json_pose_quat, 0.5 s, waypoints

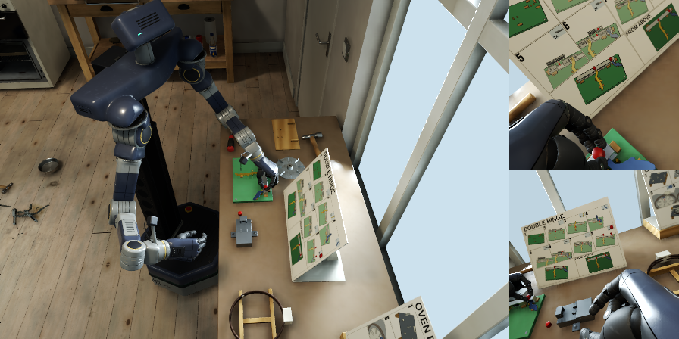R 386 -369 1040, -7 82 -57, 100 8 0, 9, tips 15 30 124, 15 64 125, 6 43 74, -10 41 66, -21 40 59. L 485 21 902, -1 -21 -98, -99 -10 3, 8, tips 15 -32 124, 24 -54 125, 6 -57 126, -10 -41 58, -21 -40 53. Base. Camera 807 -908 2077, -25 63 -74, 93 37 0
{"right": {"position": [0.386, -0.369, 1.040], "rotation": [0.340, -0.600, -0.653, -0.313], "gripper": 0.009, "thumb": [0.015, 0.030, 0.124], "index": [0.015, 0.064, 0.125], "middle": [0.006, 0.043, 0.074], "ring": [-0.010, 0.041, 0.066], "little": [-0.021, 0.040, 0.059]}, "left": {"position": [0.485, 0.021, 0.902], "rotation": [0.080, 0.737, -0.667, 0.065], "gripper": 0.008, "thumb": [0.015, -0.032, 0.124], "index": [0.024, -0.054, 0.125], "middle": [0.006, -0.057, 0.126], "ring": [-0.010, -0.041, 0.058], "little": [-0.021, -0.040, 0.053]}, "base": [0.000, 0.000, 0.000]}

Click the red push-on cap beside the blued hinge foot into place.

{"right": {"thumb": [0.015, 0.029, 0.124], "middle": [0.006, 0.044, 0.075], "little": [-0.022, 0.040, 0.059]}, "left": {"position": [0.485, 0.021, 0.900], "rotation": [0.081, 0.737, -0.667, 0.065], "gripper": 0.000, "thumb": [0.016, -0.042, 0.121], "index": [0.023, -0.050, 0.124], "middle": [0.006, -0.049, 0.122], "ring": [-0.011, -0.042, 0.056], "little": [-0.021, -0.041, 0.051]}}
